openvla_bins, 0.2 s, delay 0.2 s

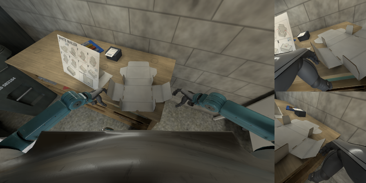R 259 55 617, -37 50 78, 1 -84 54, 73, tips 15 3 124, 20 91 125, 4 91 126. L -210 52 629, 37 52 77, -4 84 -55, 73, tips 15 -3 125, 20 -91 125, 4 -91 126. Base. Head 0 60. Camera 640, 0 -51 -86

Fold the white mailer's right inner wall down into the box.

128 128 128 128 128 128 194 128 128 128 129 128 129 128 128 128 128 128 128 128 128 128 194 128 128 128 128 128 128 128 128 128 128 128 128 128 128
